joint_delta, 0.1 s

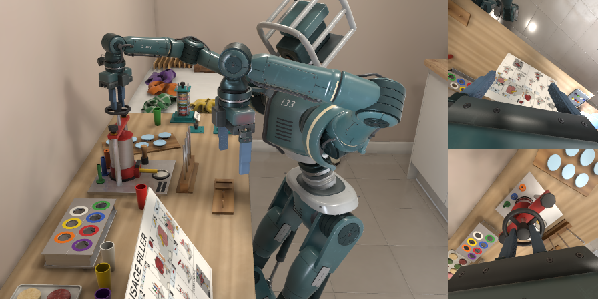R joints 116 44 -105 66 -76 100 73, 550 -347 288, 3 -1 -100, -79 -61 -2, 26. L joints -21 129 43 92 -52 103 -152, 398 339 389, 0 0 -100, 0 100 0, 110. Torso joints 408. Base. Camera 726 1151 826, -32 -84 -43, -94 35 1

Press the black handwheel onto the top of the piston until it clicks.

R481504494506502485499474 L495507501493502500498500 T499 B500500500
